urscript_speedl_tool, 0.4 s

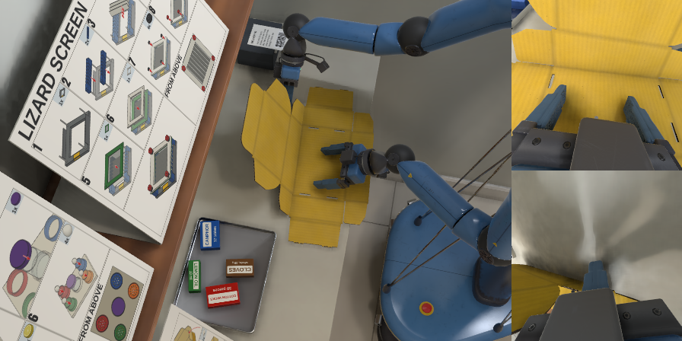R 36 1601 1050, -13 85 -52, 10 53 84, 0. L 131 1605 845, -81 55 20, 23 0 97, 94. Base. Camera 2506, -3 89 46, 100 3 0

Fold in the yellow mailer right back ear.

speedl(in_tool([-0.083, 0.011, -0.030, -0.03, 0.06, -0.04]), a=5) # right
rq_move(255) # right
speedl(in_tool([0.000, 0.000, 0.000, 0.00, 0.00, 0.00]), a=5) # left
rq_move(0) # left
set_base([0.000, 0.000, 0.000])
